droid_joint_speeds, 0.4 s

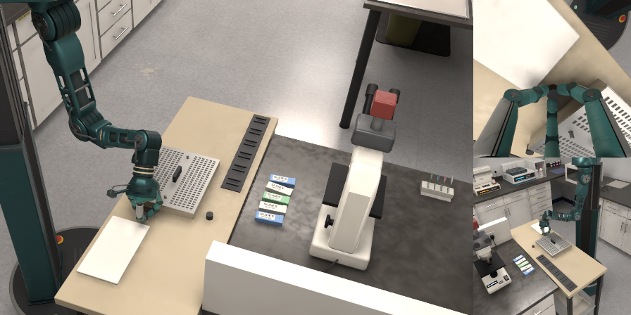R joints 48 6 107 -34 -91 -126, 276 -308 912, 1 0 -100, 33 94 0, 17, tips 0 -15 152, 16 9 152, -14 8 152. Torso joints 775. Base. Camera 220 -1412 2136, 21 72 -66, 97 -21 8

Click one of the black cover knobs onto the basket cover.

[-0.01, 0.02, 0.05, 0.00, -0.06, -0.03, 1.00, 0.000, 0.012, -0.006, -0.015, -0.009, -0.011, 0.013, -0.009, -0.009, 0.000, 0.000, 0.000, 0.000]
